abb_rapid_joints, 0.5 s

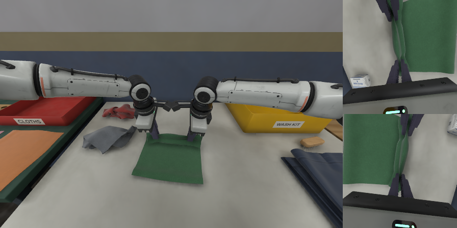R joints 99 25 -102 90 87 -73 -20, 550 -81 45, 24 7 -97, 97 -9 24, 8. L joints 110 20 -118 84 103 -60 -36, 565 69 43, 23 -11 -97, -97 10 -24, 9. Torso joints 283. Base. Head 0 36. Camera 158 0 449, 81 0 -58, 0 -100 0
T_ROB_R: MoveAbsJ [99.4,25.2,-101.6,89.8,87.4,-72.9,-19.7], vmax, fine, tool0;
T_ROB_R: g_MoveTo 8.2;
T_ROB_L: MoveAbsJ [109.6,19.6,-117.8,84.4,102.8,-59.8,-35.9], vmax, fine, tool0;
T_ROB_L: g_MoveTo 8.6;
Set_torso [283.1];
Set_base [0.0,0.0,0.0];
Set_head [0.1,35.6];

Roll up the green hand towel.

T_ROB_R: MoveAbsJ [101.3,27.7,-104.3,101.4,74.6,-70.0,-7.4], vmax, fine, tool0;
T_ROB_R: g_MoveTo 5.1;
T_ROB_L: MoveAbsJ [114.2,22.6,-122.2,97.3,88.8,-51.2,-21.2], vmax, fine, tool0;
T_ROB_L: g_MoveTo 4.5;
Set_base [0.1,0.0,0.0];
Set_head [0.0,35.6];
